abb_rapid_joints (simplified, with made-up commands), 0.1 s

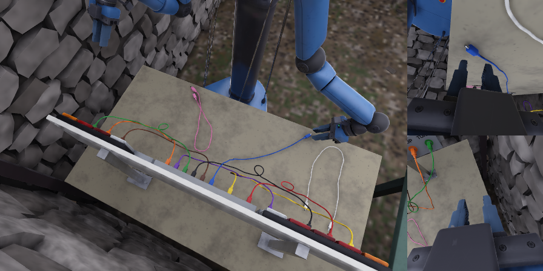R joints 20 0 145 14 -104 -12, 465 -300 386, 67 0 -74, 0 -100 0, 26. L joints 84 13 66 18 -112 25, 175 507 57, 24 -57 -79, 95 32 5, 26. Torso joints 772. Base. Camera 743 393 1042, -27 -26 -93, -59 81 -5
T_ROB_R: MoveAbsJ [19.9,0.0,144.7,13.6,-104.0,-11.9], v10, fine, tool0;
T_ROB_R: g_MoveTo 26.4;
T_ROB_L: MoveAbsJ [84.2,12.7,66.1,18.4,-112.4,25.4], v10, fine, tool0;
T_ROB_L: g_MoveTo 26.4;
Set_torso [772.4];
Set_base [0.0,0.0,0.0];

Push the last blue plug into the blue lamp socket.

T_ROB_R: MoveAbsJ [20.0,0.0,144.6,13.7,-103.9,-11.9], v10, fine, tool0;
T_ROB_L: MoveAbsJ [85.0,14.6,61.9,17.7,-112.4,26.8], v200, fine, tool0;
